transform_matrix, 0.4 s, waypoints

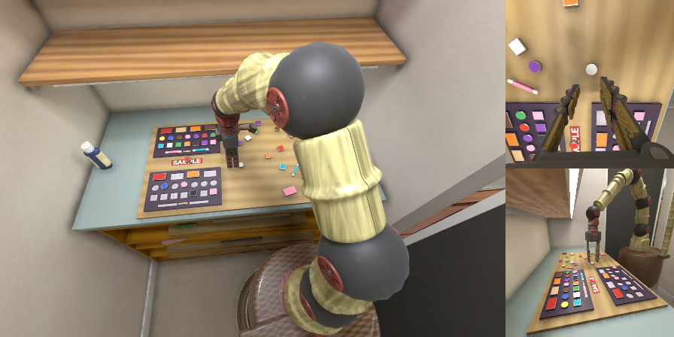R 555 109 65, 1 1 -100, -99 13 -1, 38. Camera 45 174 776, 52 -15 -84, -28 -96 0
matrix: -0.133 -0.991 0.007 0.555 -0.991 0.133 0.009 0.109 -0.010 -0.006 -1.000 0.065; gripper: 0.038

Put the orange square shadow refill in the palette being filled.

matrix: -0.181 -0.983 0.003 0.558 -0.983 0.181 0.003 0.010 -0.004 -0.003 -1.000 0.064
